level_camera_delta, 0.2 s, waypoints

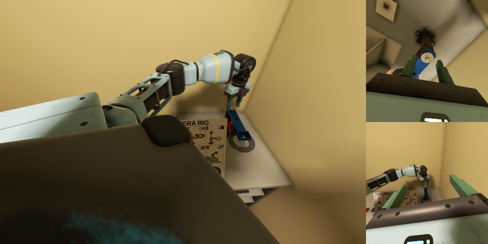R 297 29 33, -2 7 100, 98 -20 3, 110. L 264 379 523, 7 100 -3, 91 -5 42, 49. Base. Head 57 43. Camera 1400, 0 69 73, 100 0 0

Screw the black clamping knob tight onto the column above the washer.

R499500500 L478482500505497495509 B500500500 E499500
